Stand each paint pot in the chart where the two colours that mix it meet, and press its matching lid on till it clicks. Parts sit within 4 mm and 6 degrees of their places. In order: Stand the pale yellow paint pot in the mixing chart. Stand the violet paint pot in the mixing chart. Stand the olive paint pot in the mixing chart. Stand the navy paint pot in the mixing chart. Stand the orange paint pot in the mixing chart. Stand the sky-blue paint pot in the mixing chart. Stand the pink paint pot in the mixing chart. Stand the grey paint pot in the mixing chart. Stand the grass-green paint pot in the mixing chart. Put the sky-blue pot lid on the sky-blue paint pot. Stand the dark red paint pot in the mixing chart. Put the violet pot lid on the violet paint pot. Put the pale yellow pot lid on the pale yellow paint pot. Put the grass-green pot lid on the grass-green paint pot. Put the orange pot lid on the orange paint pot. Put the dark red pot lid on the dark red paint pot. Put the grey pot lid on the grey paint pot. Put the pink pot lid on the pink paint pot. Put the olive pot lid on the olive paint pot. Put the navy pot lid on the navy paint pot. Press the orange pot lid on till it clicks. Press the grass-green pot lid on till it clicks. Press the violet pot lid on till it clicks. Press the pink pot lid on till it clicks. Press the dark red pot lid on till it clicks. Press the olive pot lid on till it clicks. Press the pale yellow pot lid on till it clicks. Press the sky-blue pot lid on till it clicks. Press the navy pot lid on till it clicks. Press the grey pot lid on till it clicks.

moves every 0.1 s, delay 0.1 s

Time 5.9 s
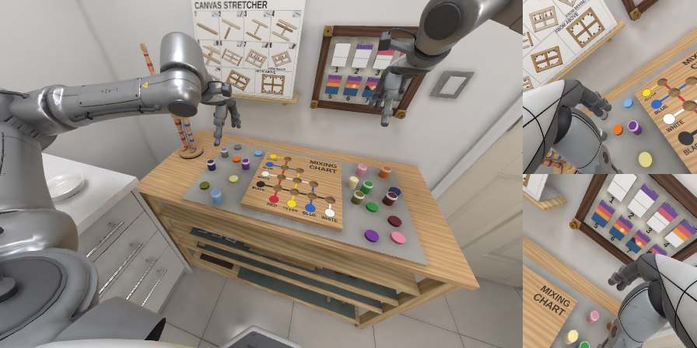C542 R580554369500600500530500595103t509492634i526610635m507612635r489543572e628529282 L474574377500600500468500405103t509508634i526390635m506388635r489457572e382542327

R509536505501494500500i500490500m500490500 L508527524501506500500i500510500m500510500
R510543506501494500500i500490500m500489500 L510534529501506500500i500509499m500511500
R511548507501495500500t500502499i500490500m500489500 L510538532501506499500t500498499i500509500m500511500
R511551506500495500500t501506500i500490500m500489500 L510541532501507499500t501494500i500510500m500511500
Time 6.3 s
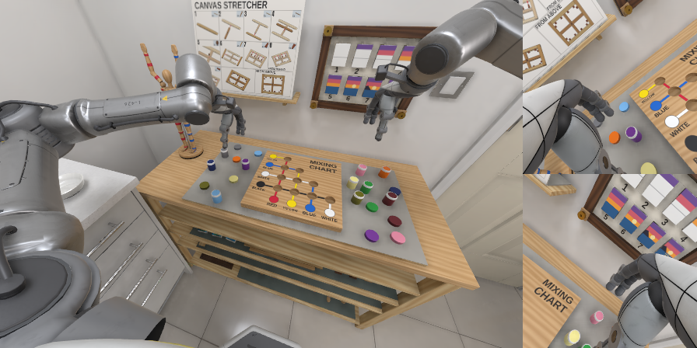C542 R583569371500600501523499597079t511502634i526597636m506598635r489543572e631538280 L478585387500600500460500408079t511498634i526403636m506402635r489457572e385550331

R510552505500495500500t501509500i500490500m500490500 L509543530501507500500t501491500i500510500m500510500
R509552505501495500500t502510500i500495500m500495500 L508543527501506500500t502490500i500505500m500505500
R509552505501495501500t499500500i500499500m500499500 L507541523502506499500t499500500i500501500m500501500
R508550504501495501500t501513499i499492499m500492498r500500498 L505535516502505499500t501487499i499508499m500508498r500500498e510520505
